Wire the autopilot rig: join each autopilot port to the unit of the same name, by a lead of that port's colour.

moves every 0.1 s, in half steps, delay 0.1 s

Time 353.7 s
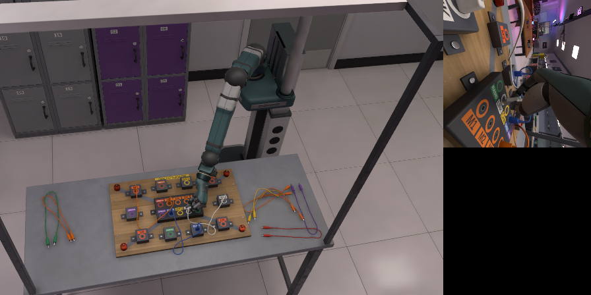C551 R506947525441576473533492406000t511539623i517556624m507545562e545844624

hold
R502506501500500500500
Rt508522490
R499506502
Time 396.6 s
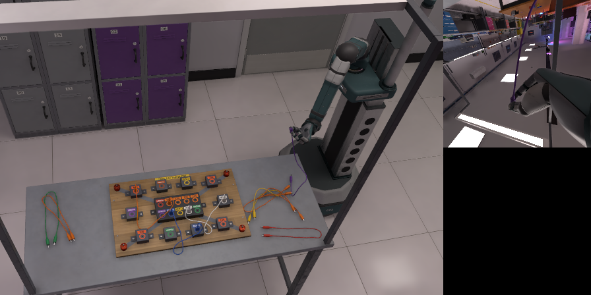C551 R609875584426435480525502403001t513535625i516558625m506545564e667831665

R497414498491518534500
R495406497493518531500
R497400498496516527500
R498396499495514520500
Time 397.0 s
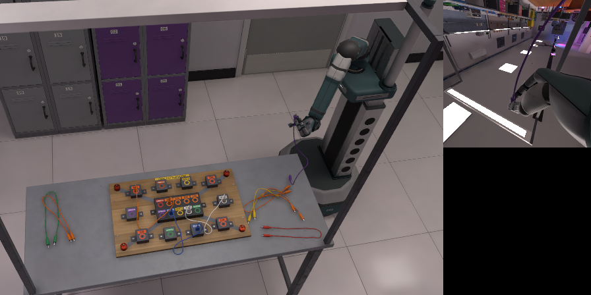C551 R609856584442419492512501401001t513535625i516558625m506545565e668828666

R498394499497508512500
R500392500499504506500
R502392501
R502392501
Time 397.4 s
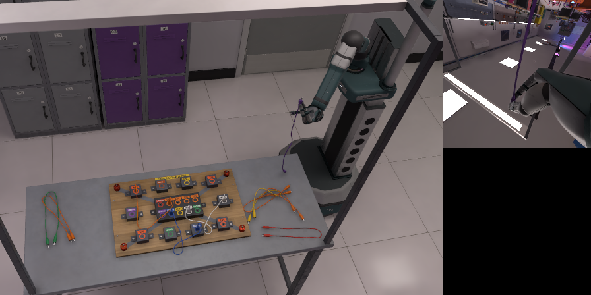C551 R609834584449414497506500400001t513535625i516558625m506545565e671819672

R500396500
R500412500
R500438500
R500464500
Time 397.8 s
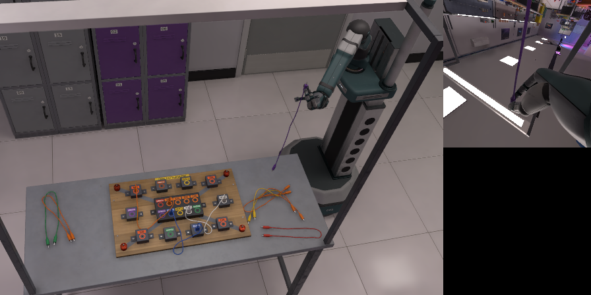C551 R609814585449414497506500400001t513535625i516558625m506545565e676810679

R500484500
R500496500
hold
hold
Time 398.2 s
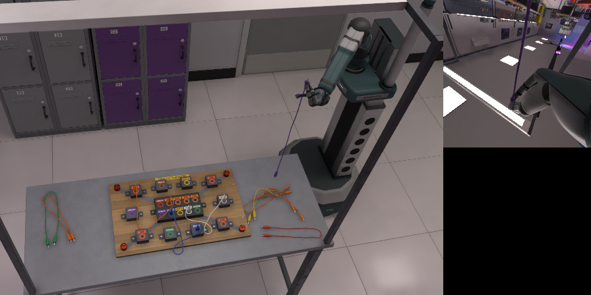C551 R609810584449414497506500400001t513535625i516558625m506545565e677808681

hold
hold
hold
hold
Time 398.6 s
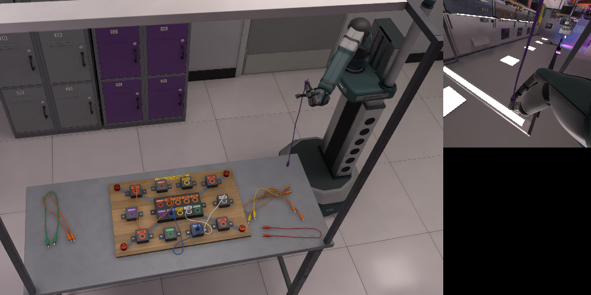C551 R609810584449414497506500400001t513535625i516558625m506545565e677808681

hold
hold
hold
hold
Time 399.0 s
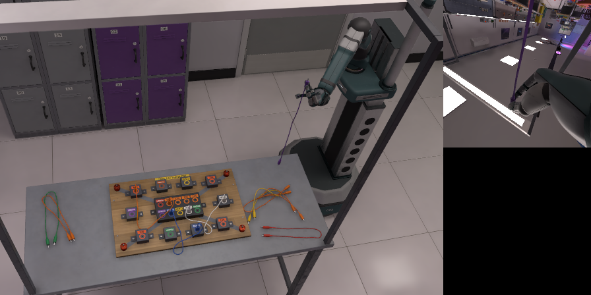C551 R609810584449414497506500400001t513535625i516558625m506545565e677808681

Rt500505498i501494498
hold
hold
R503492499
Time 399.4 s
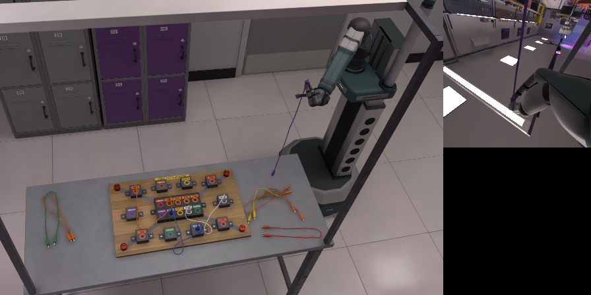C551 R609810584449414497506500400001t512535624i516558625m506545565e677808681

R509478496500498500500
R519456491500496500500
R528432484500494500500
R542426476500492500500
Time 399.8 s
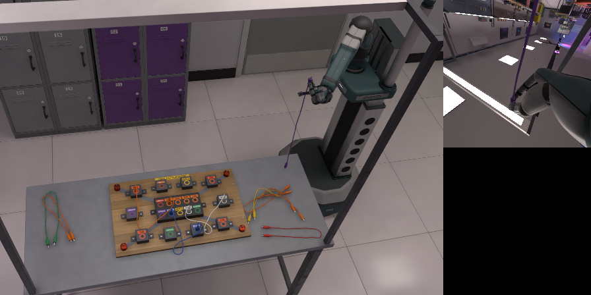C551 R612804583449414496508500400001t512535624i516558625m506545565e678807682

R555436470500490500500
R555460470500490500500
R542482476500492500500
R525496485
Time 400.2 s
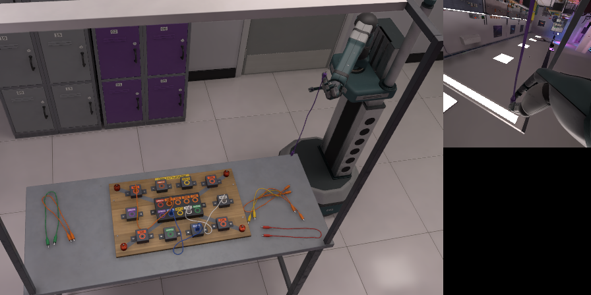C551 R622793577449414493515500401001t512535624i516558625m506545565e683803684

R511500493500498500500
hold
hold
hold
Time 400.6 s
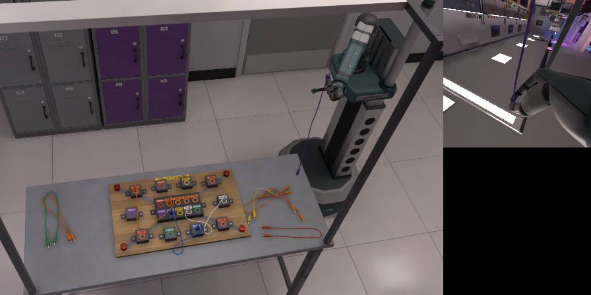C551 R624793576449414492516500401001t512535624i516558625m506545565e684804684

hold
B504500501
B514500501
Rt502506499 B528500501
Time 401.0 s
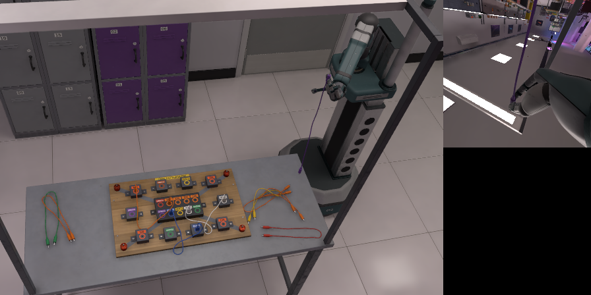C551 R624793575449414492516500401001t512535624i516558625m506545565e684804683

B542500499
B553500498
B560500499
B563500500
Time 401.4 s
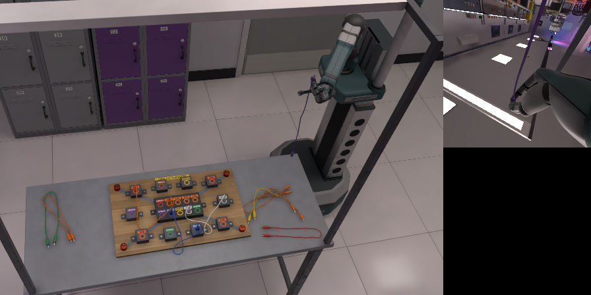C551 R606793570449414492517500401001t513535625i516558625m506545565e669804679

B562500501
R502500501 B558500501
B551500502
B541500502
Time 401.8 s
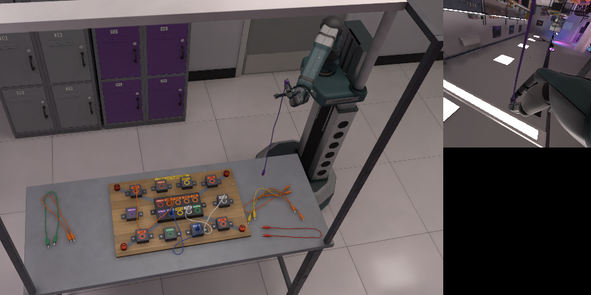C551 R582793563449414491517500401001t513535625i516558625m506545565e644804672

B528500501
B513500500
B505500500
B507500502
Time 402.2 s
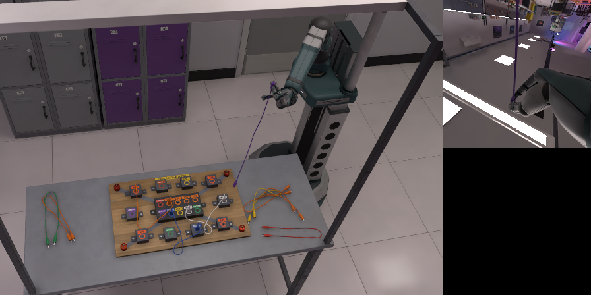C551 R572793560449414491517500401001t513535625i516558625m506545565e632804669

B515500503
B523500501
B530500500
B537500499
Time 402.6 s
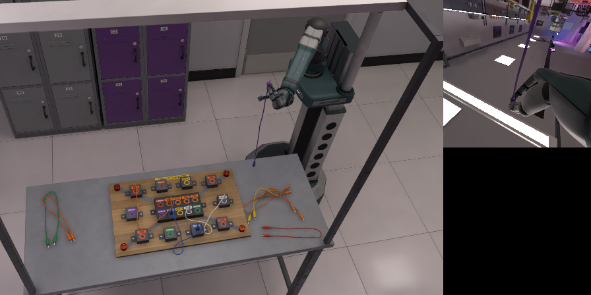C551 R566793558449414491518500402001t513535625i516558625m506545565e627803668

B543500499
B549499498
B554499499
B559500501
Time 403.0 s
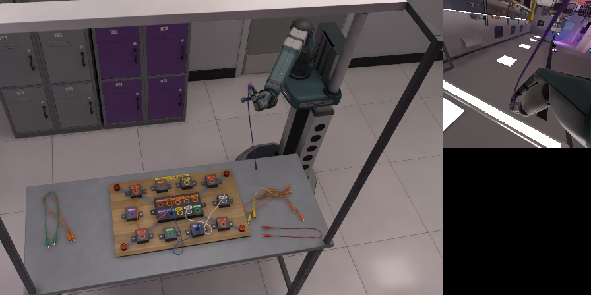C551 R548793554449414491517500401001t513535625i516558625m506545565e610803663

B563500502
B567500500
B570500499
B572500500
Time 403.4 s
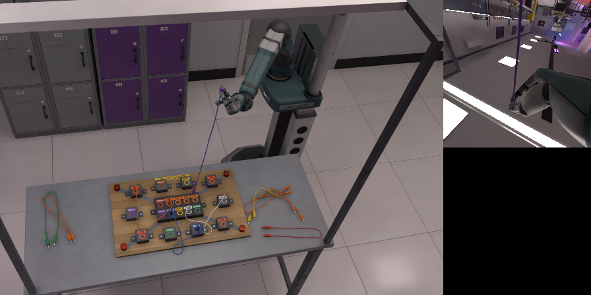C551 R522793546449414491517500402001t513535625i516558625m506545565e584803656

B574500500
B575500500
B576500500
B575500499
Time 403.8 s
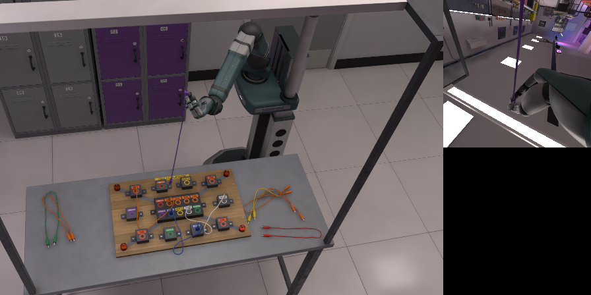C551 R492793538449414491517500402001t513535625i516558625m506545565e555804648

B573500500
B571500500
B569500500
B566500499
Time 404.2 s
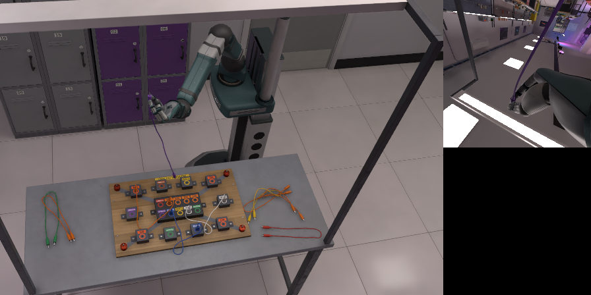C551 R462793530449414491517500402001t513535625i516558625m506545565e525804640

B562500500
B557500500
B552500500
B546500500
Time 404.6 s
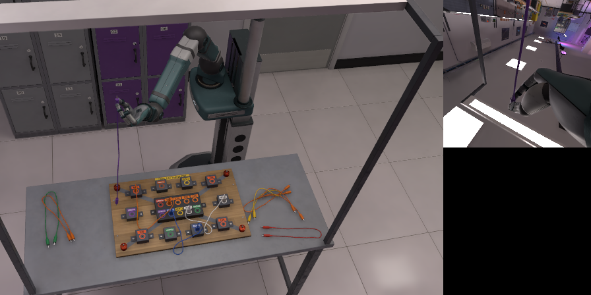C551 R437793524449414491517500402001t513535625i516558625m506545565e499804633

B541500500
B535500500
B528499500
B520500500
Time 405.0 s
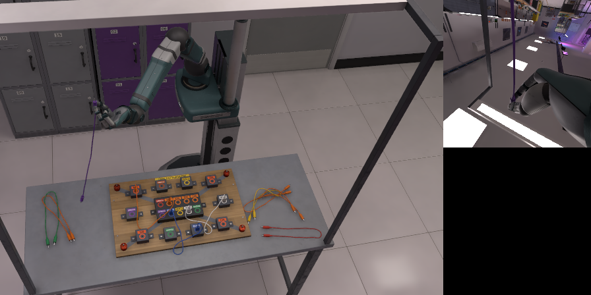C551 R421793520449414491517500401001t513535625i516558625m506545565e482804629

B513500501
B507500501
B507500500
B516500500
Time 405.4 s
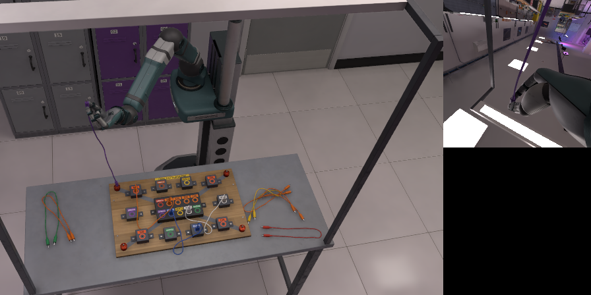C551 R416793518449414491517500401001t513535625i516558625m506545565e476804627

B531500500
B544500499
B554499499
B561499499
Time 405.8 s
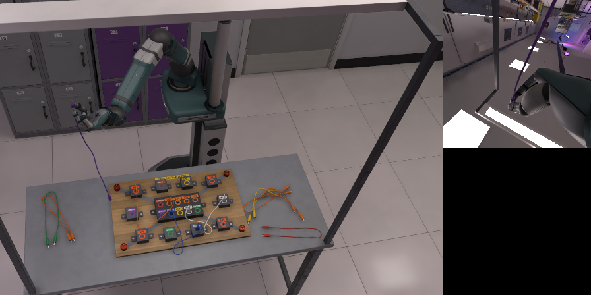C551 R403793515449414491517500401001t513535625i516558625m506545565e465803624

B563500501
B562500502
B557500500
B550500499
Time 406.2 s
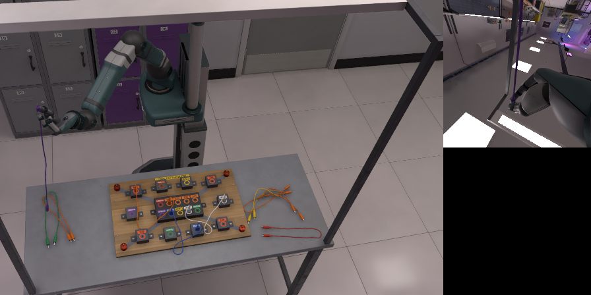C551 R377793508449414491517500401001t513535625i516558625m506545565e440804618

B538500499
B525500500
hold
hold
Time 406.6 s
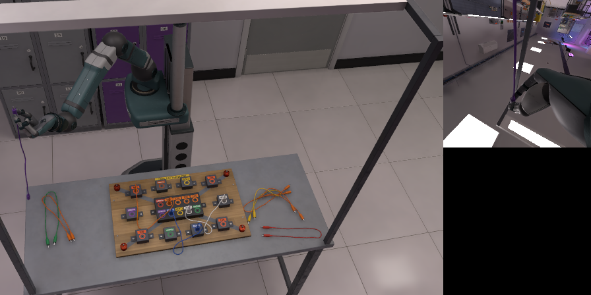C551 R362793505449414492517500401001t513535625i516558625m506545565e423804613

hold
hold
hold
hold
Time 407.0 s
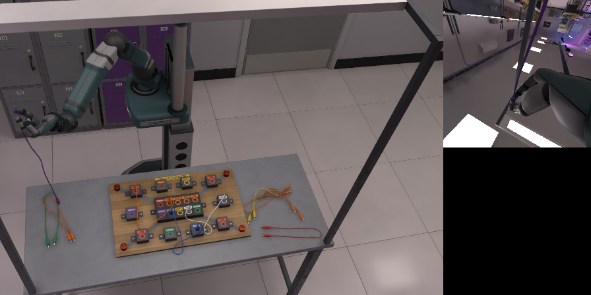C551 R364793505449414491517500401001t513535625i516558625m506545565e423804613

hold
hold
hold
hold
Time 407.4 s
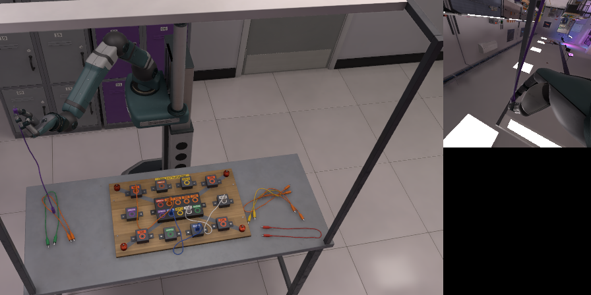C551 R363793505449414492517500401001t513535625i516558625m506545565e423804613

hold
hold
hold
hold
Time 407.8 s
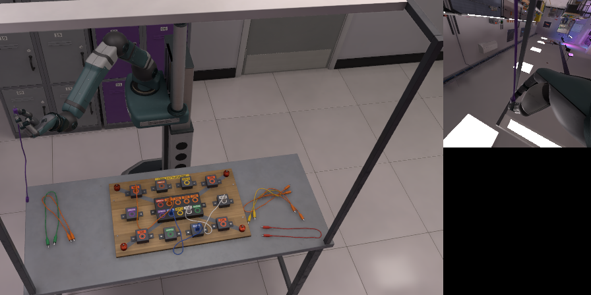C551 R363793505449414492517500401001t513535625i516558625m506545565e423804613

hold
hold
hold
R504506493500498500500
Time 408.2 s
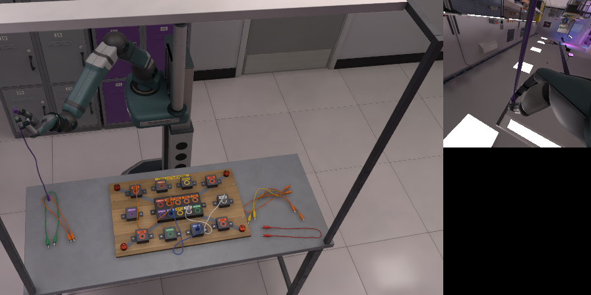C551 R363793505449414492517500401001t513535625i516558625m506545565e423804613

R509514484
R516528468501494498500
R523538458501492498500
R529546450501490498500
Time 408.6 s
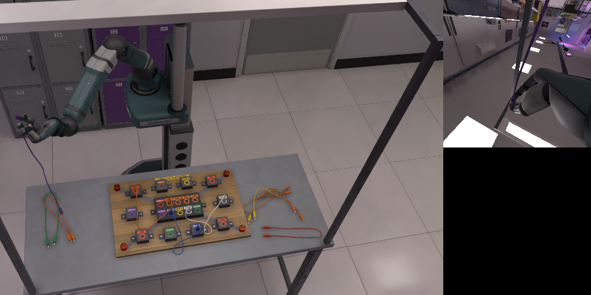C551 R366797500449415490520500402001t513535625i516558625m506545565e423805611

R531548446501490498500
R531548446501490498500
R531548446501490498500
R531548446501490498500
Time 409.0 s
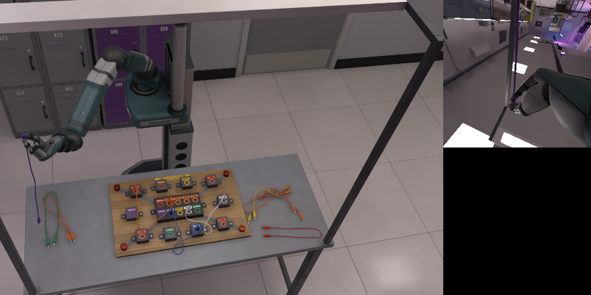C551 R372807489448416486526500404001t513535625i516558625m506545565e422812602

R533548447501490498500
R533548447501490498500
R531548446501490498500
R532548445502492497500
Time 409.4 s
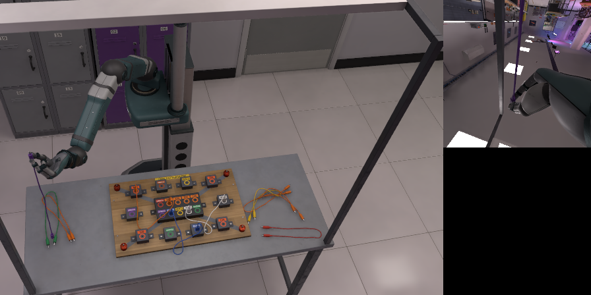C551 R378817478448417482533499405001t513535625i516558625m506545565e423822594

R530548448502492497500
R531552458503490495500
R531558472505488491500
R528560488507486488500
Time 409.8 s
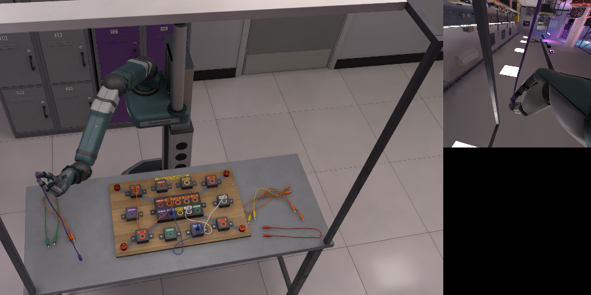C551 R384828467446419477539500408001t513535625i516558625m506545565e424832586

R529562503509484484500
R537560512512482479500
R545556517516480477500
R553548520517480475500t500507498
